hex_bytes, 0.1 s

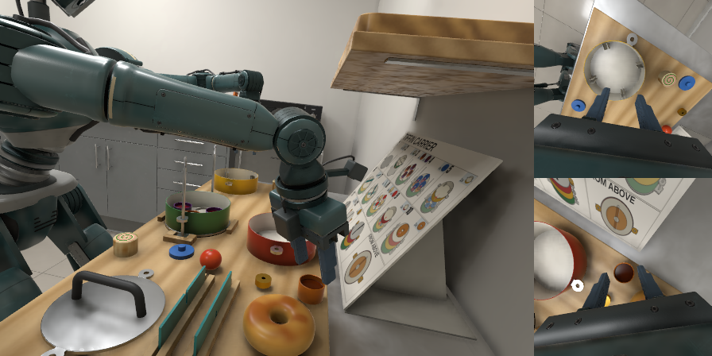R 98 236 402, 29 94 19, 57 0 -82, 50. L -51 164 927, 1 100 0, 100 -1 8, 45. Base. Camera 1127, 3 26 97, 99 -11 0

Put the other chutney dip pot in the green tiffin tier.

7F180382F8118068078CB800800800800800800962800800800
